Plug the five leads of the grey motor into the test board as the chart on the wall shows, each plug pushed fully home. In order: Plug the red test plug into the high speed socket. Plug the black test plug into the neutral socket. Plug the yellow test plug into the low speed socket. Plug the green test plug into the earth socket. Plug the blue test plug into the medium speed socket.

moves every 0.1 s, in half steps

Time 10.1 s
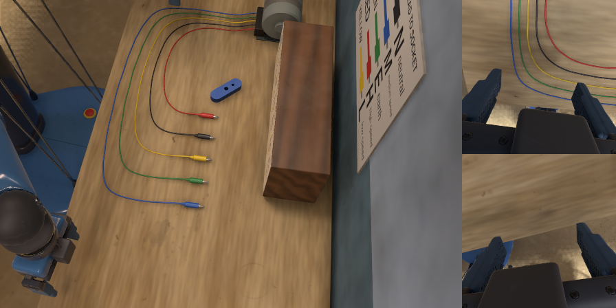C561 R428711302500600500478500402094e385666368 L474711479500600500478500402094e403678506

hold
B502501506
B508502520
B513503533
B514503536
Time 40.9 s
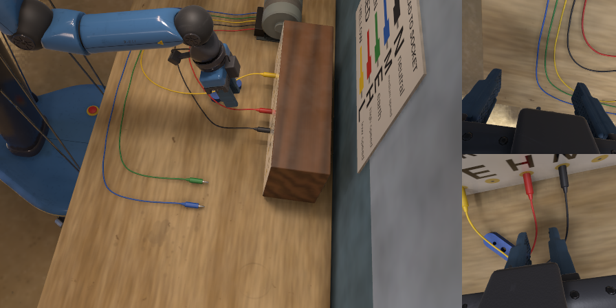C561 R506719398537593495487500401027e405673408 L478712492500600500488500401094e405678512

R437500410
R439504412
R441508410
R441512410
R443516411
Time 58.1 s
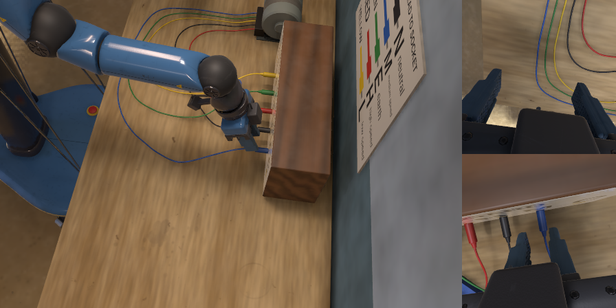C561 R517723376537593495487500401027e417666399 L478712492500600500488500401094e405678512

R423452556500500500540
R422462562500500500540
R422470566500500502540
R422474568500500502540
R422476568
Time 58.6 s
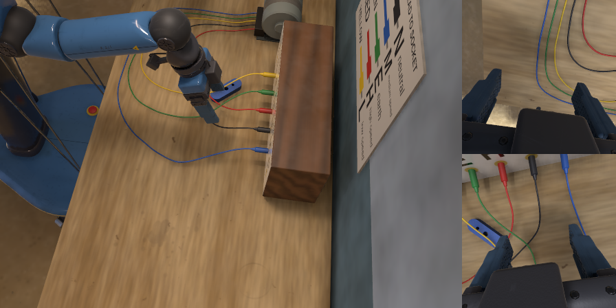C561 R495712393537593495487500401082e396676407 L478712492500600500488500401094e405678512

R422478568
R421482570
R421484572
R430486563
R447490550
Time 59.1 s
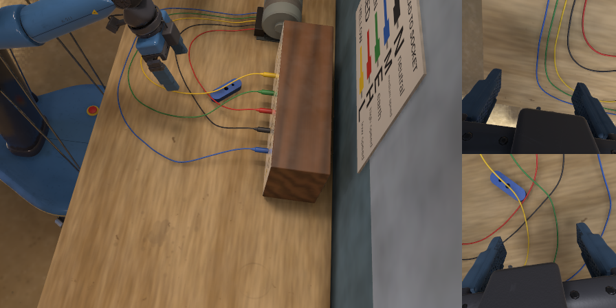C561 R474706412538593494486500401094e378680412 L478711492500600500488500401094e405678512

R467494533
R485498516
hold
hold
hold
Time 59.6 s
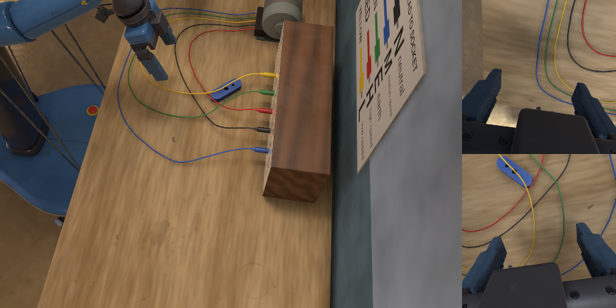C561 R470706416537593495487500401094e374681412 L478712492500600500488500401094e405678512

hold
hold
hold
hold
hold
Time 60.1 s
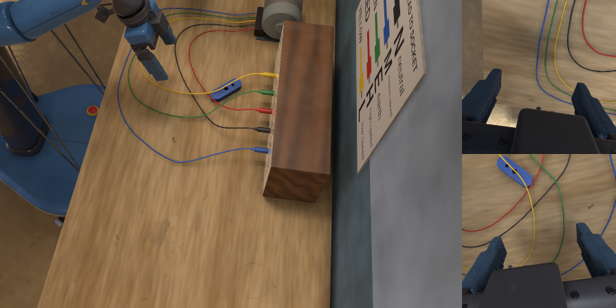C561 R470706416537593495487500401094e374681412 L478711492500600500488500401094e405678512

hold
hold
hold
hold
hold
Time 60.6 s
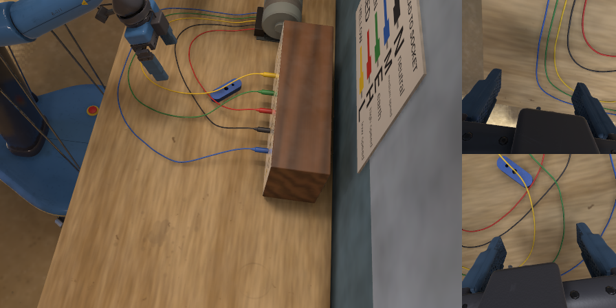C561 R470706416537593495487500401094e374681412 L478712492500600500488500401094e405678512

done
